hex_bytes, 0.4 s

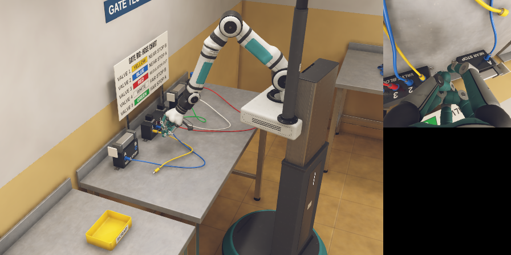R -148 1179 1907, -58 81 -8, -80 -59 -12, 25, tips 0 25 105, 14 -4 147, -16 -19 77, 4 -10 123, -14 -4 146. Base. Camera 2131, 0 52 86, 100 0 0

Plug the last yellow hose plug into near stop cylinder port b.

AE988786083AA0252CCD2800800800800800800800800800800800800800800800800800800
